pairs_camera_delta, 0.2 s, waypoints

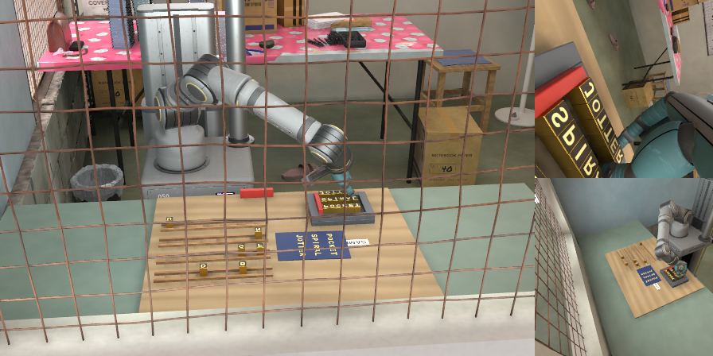R 191 32 1473, 46 77 44, -6 -47 88, 8, tips 12 25 104, 13 54 106, 6 38 52. Base. Camera 743, -1 -89 -45

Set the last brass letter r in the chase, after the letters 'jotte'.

position x=+0 y=-13 z=-7 rotation rx=-0.6 ry=+0.0 rz=+0.0 grip=+2 thumb thumb_x=+1 thumb_y=-3 thumb_z=+0 index index_x=+0 index_y=-1 index_z=+0 middle middle_x=+0 middle_y=+0 middle_z=+0 | base forward=+0 left=+0 turn_left=+0.0
